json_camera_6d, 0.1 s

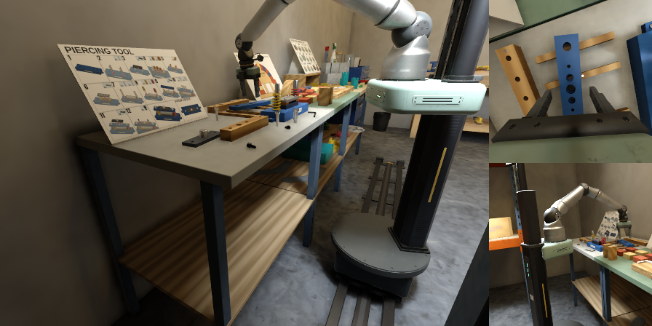R 30 -330 1149, 14 86 49, 71 25 -65, 74. Base. Camera 1020, -3 -93 -38
{"arm": {"position": [0.030, -0.330, 1.149], "rotation": [0.685, -0.442, 0.579, 0.714, 0.251, -0.654], "gripper": 0.074}, "base": [0.000, 0.000, 0.000]}

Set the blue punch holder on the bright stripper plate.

{"arm": {"position": [0.030, -0.326, 1.151], "rotation": [0.685, -0.442, 0.579, 0.714, 0.251, -0.654], "gripper": 0.074}, "base": [0.000, 0.000, 0.000]}
